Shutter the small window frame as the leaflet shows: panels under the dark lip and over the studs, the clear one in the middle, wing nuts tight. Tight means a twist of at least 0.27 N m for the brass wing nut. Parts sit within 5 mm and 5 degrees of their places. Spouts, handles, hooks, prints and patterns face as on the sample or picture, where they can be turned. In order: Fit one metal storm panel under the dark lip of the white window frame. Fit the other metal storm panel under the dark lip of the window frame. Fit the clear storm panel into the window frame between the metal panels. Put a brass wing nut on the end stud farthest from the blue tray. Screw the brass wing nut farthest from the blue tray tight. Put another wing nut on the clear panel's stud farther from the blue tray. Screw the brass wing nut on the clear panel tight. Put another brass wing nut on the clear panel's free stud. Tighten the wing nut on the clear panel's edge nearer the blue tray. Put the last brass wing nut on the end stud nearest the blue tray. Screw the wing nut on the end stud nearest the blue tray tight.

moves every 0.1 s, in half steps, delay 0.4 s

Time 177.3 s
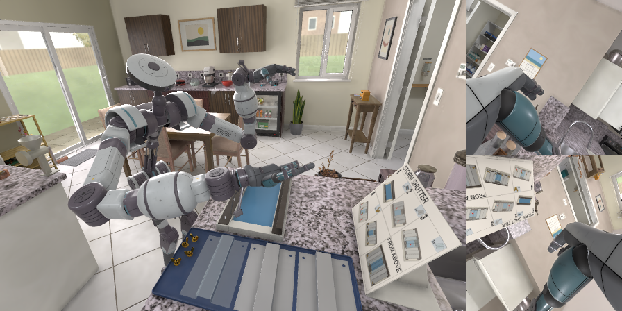C527 R551594395579463452559524577085t521486652i521629653m509554593e380619407 L563546559555524420418532453119t521514652i530370654m506370654e522654619

R525570473550522525500e542436505
R516568472546524523500e541438507
R508554468540526519500e532434508
R501554469538528519500e533440510
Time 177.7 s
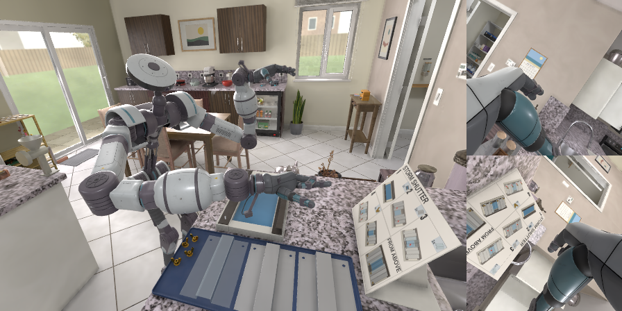C527 R561612390575499434566502575085t521486652i521629653m509554593e390607407 L563546559555524420418532453119t521514652i530370654m506370654e522654619

R496540465535528516500e526442510
R491536466529526515500e526446510
R486530465524526512500e520452510
R485520468520524510500e517456509
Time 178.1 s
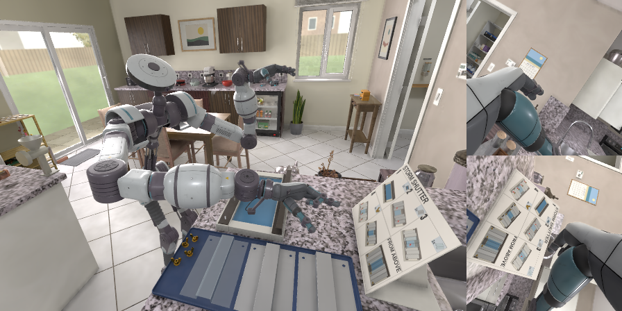C527 R563626384561530426578491561085t521486652i521629653m509554593e397597409 L563546559555524420418532453119t521514652i530370654m506370654e522654619

R485514471519522508500e515460509
R485514474515518506500e513468507
R487508480511516504500e511472507
R489504483508512504500
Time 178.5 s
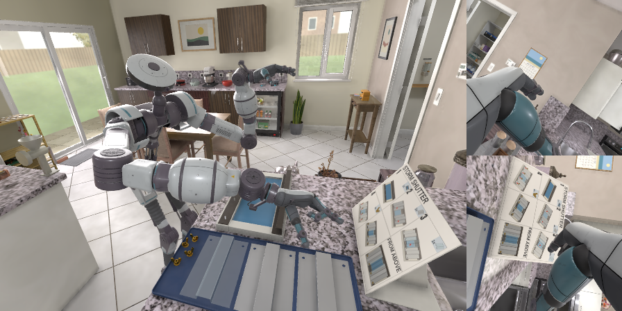C527 R560633377544548424589488544085t521486652i521629653m509554593e401587411 L563546559555524420418532453119t521514652i530370654m506370654e522654619

R491504489507510502500
R494502492504506502500
R498502497
hold
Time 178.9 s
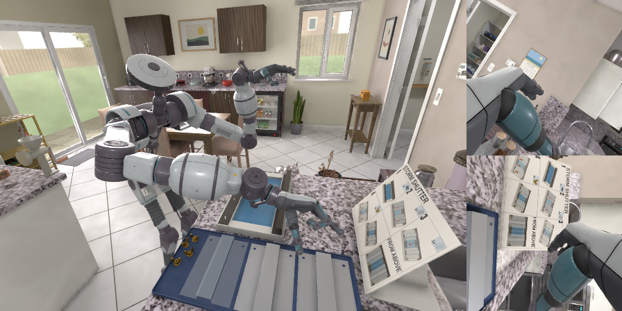C527 R556636372534556424594488533085t521486652i521629653m509554593e403582412 L563546559555524420418532453119t521514652i530370654m506370654e522654619

hold
hold
R503500500502504503500t500503501i500490502
R504500499505508504500t500506501i500487502
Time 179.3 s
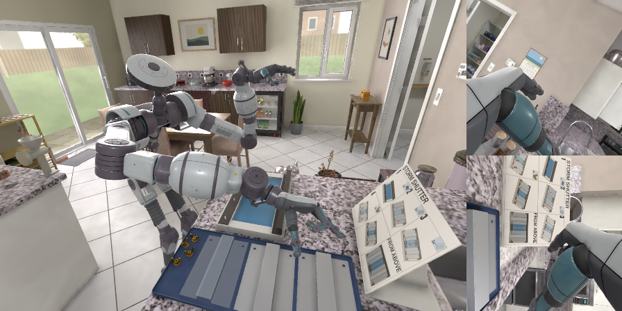C527 R556636371531557424595488530085t521486652i521629653m509554593e404582412 L563546559555524420418532453119t521514652i530370654m506370654e522654619

R509496498511514504500t500509501i500486501
R512498496515520506500t500510500i500489500
R516496495516524508500t500510500i500490500e549478528
R516502495517526509500t500510500i500494500
R516512495519526508500t500510500i500494500
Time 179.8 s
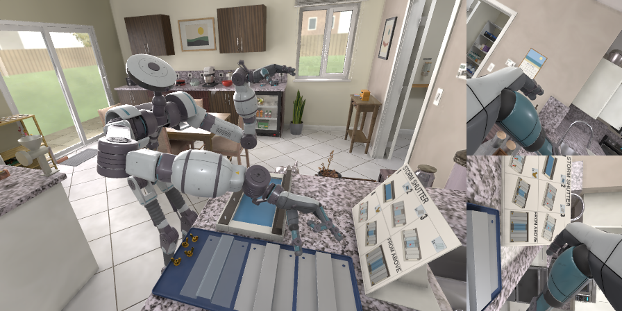C527 R556637371526561425596489525072t522493653i521616655m509554593e406580414 L563546559555524420418532453119t521514652i530370654m506370654e522654619

R514532495521526507500t500501500i500499500
R514554495519526505500t500509500i501490500m500500498
R515570493518526504500t500501500i500499500m499500500
R512586493517526502500t500504500e555544531
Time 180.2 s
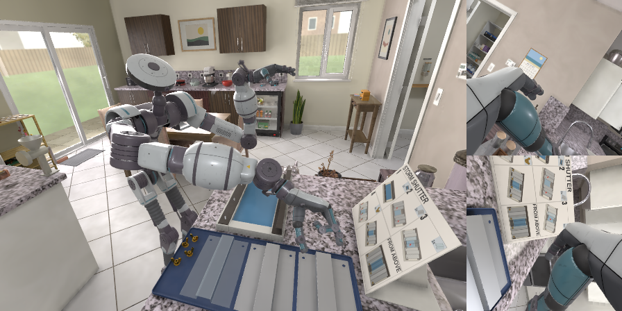C527 R559637370510571430600493507054t522506653i521606654m509554593e417578419 L563546560555524420418532453119t521514652i530370654m506370654e522654619

R512590493517524502500t500502500m500500501
R512586493514522502500
R511582494514520502500
R508564497511514501500
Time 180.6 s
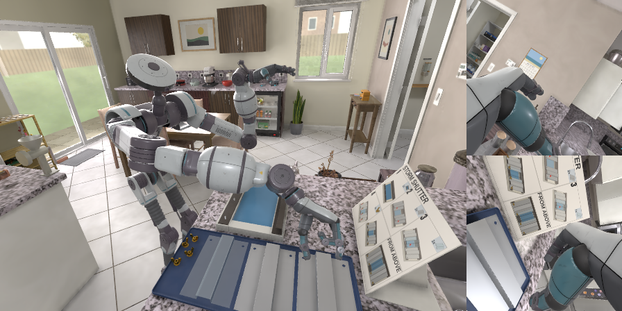C527 R561652369495580441599497487048t522510653i522602655m508554593e428586425 L563546559555524420418532453119t521514652i530370654m506370654e522654619

R505544496507510499500
R500522497
R500508500500502500500
hold
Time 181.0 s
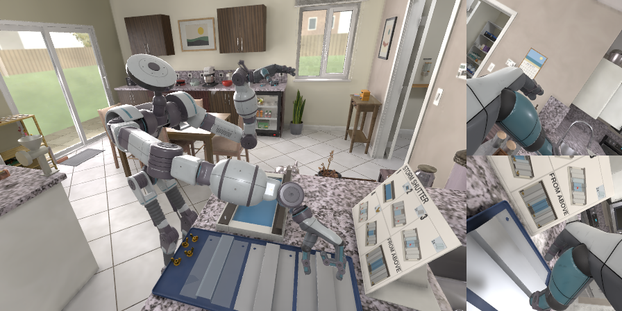C527 R562668368486586451596500474046t522512653i522603654m508554593e437597433 L563546559555524420418532453119t521514652i530370654m506370654e522654619

hold
R508512501t500502500i500498500
R514522502t500505500i500495500
R518534504t500501500i500499500
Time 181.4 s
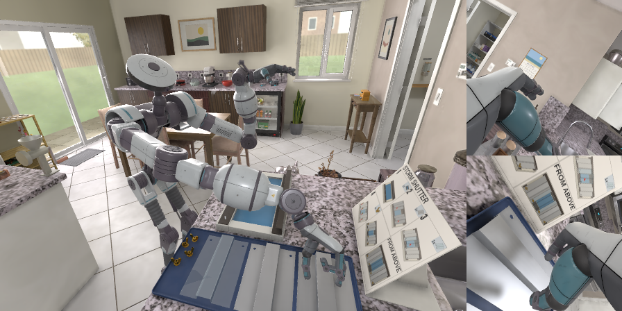C527 R562671368485586452596500471046t522512653i522603654m508554593e439599434 L562546559555524420418532453119t521514652i530370654m506370654e522654619

R517538502t500510500i501491500m500500498
R511536501t500501500i500499500m500499500
R504530502t500504500i500496500m500500501
Rt499498500i499502500m500500501
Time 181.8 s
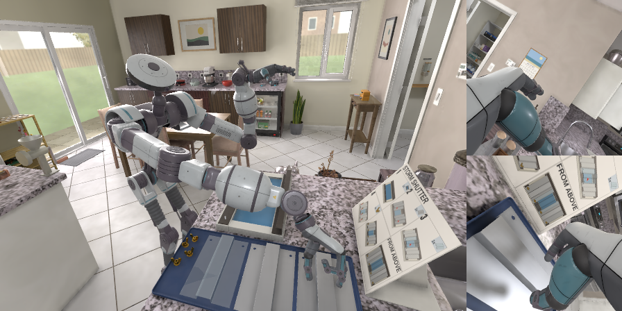C527 R565675368485587452596501471042t522515653i522600655m508554593e442603438 L563546559555524420418532453119t521514652i530370654m506370654e522654619

R500506500500498497500t500499500
R500500500t500499500
R500502500500500500500i500501500
R500500500
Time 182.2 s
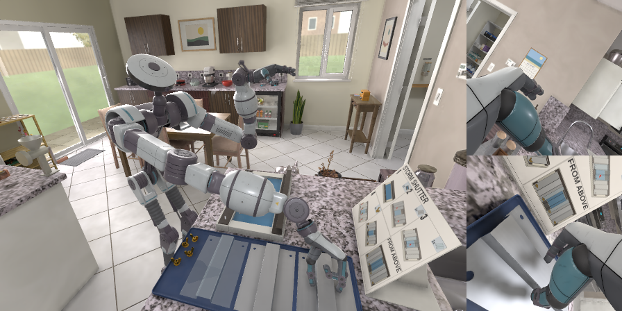C527 R566681368485586452596501471036t521519653i522596655m509554593e445607441 L563546559555524420418532453119t521514652i530370654m506370654e522654619

hold
Rt500502500i500498500
Rt500505500i500495500
Rt500505500
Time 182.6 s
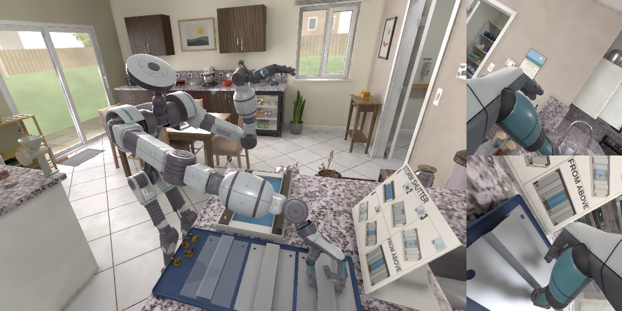C527 R566681368486587452596500472038t521518653i521598655m509554593e445607441 L563546559555524420418532453119t521514652i530370654m506370654e522654619

Rt500504500i501495500
Rt500504500i501495500
Rt500499500i501495500
Rt501511498i501489498m500500498
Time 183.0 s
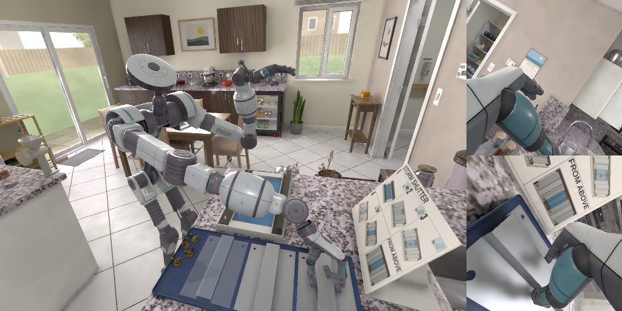C527 R566681368486587452596500472032t521522653i521594655m509554593e445607441 L563546559555524420418532453119t521514652i530370654m506370654e522654619

Rt502525495i503477495m500499496
R500498500t503536490i505468490
R500486500m500500496
R500470500t503536490i505466490m500500496e497474492
R500446500m500500496
R497424502m500500496
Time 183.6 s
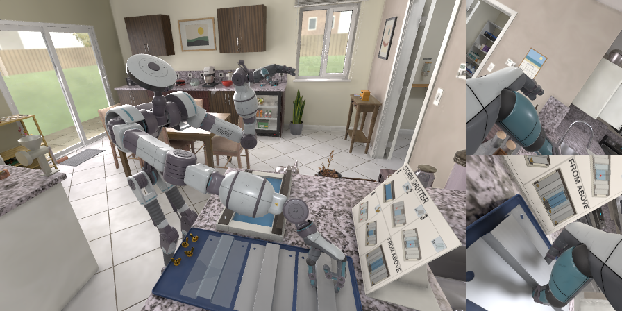C527 R566681368486587452596500472027t522524653i522590654m509554590e445607441 L563546559555524420418532453119t521514652i530370654m506370654e522654619

R488408514502494499500
R481402530502486499500m500500496e440424443
R464414548503476500500e416424431
R452436565503466500500m500501497e404434428
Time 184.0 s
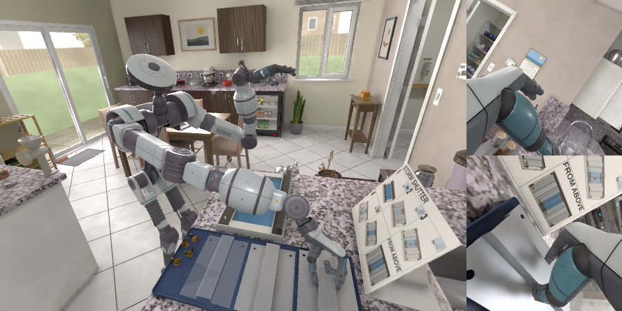C527 R566674368486586452596500472026t522525653i522590654m509554585e443601438 L563546559555524420418532453119t521514652i530370654m506370654e522654619

R445458573503462500500
R445474576506462501500
R448488576507462502500m500501499
R448496576506462501500e424492461
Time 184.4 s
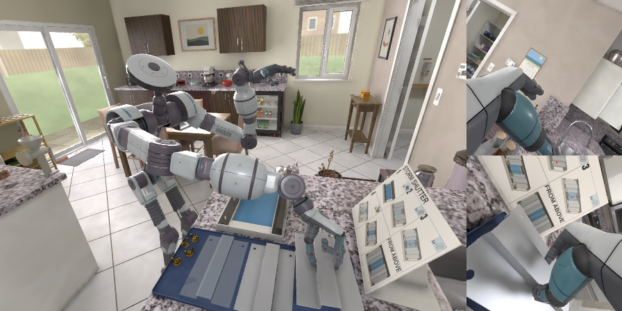C527 R562656375492587451599500483026t522525653i522590654m509554581e427586425 L563546559555524420418532454119t521514652i530370654m506370654e522654619

R448500576504460502500e426494466
R445500576504460502500e434500470
R445502576505462504500e438504475
R446500575504462502500e443506479
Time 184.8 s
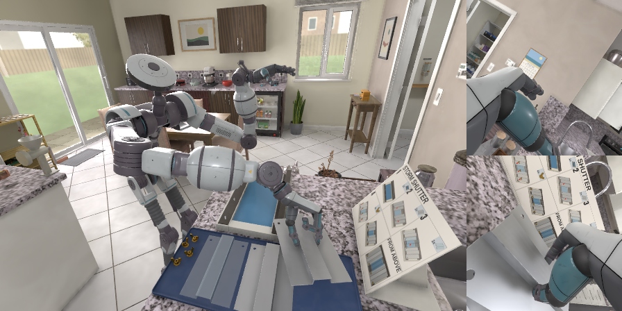C527 R551651391505587452599500510027t522525653i522590654m509555579e409582415 L563546559555524420418532454119t521514652i530370654m506370654e522654619

R449500575504462502500e445506482
R448504576505460504500e449510484
R448502576505460504500e453512486
R448500573504460502500e457514488
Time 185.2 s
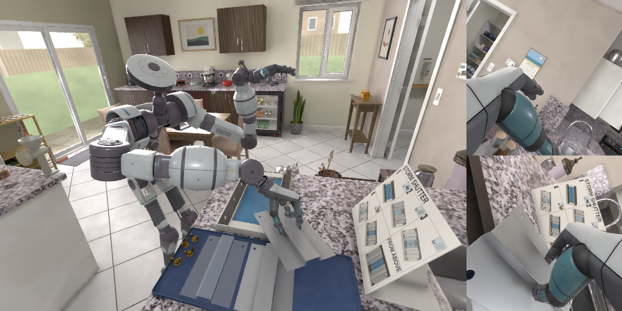C527 R541651406517588456593500536027t522525653i522590654m509556579e395582409 L563546559555524420418532454119t521514652i530370654m506370654e522654619

R448500573504462502500e461516489
R446502575505462504500e465516491
R449502575504462505500
R451504574502462503500
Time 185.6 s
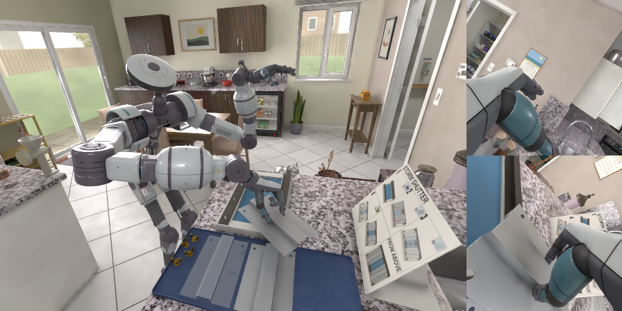C527 R531651422527589464580500560027t522525653i522590654m509556579e385584406 L563546559555524420418532454119t521514652i530370654m506370654e522654619

R452510572502462503500
R453514570502464503500e484524495
R455522566504464505500e490520497
R458530560502468503500e493522498
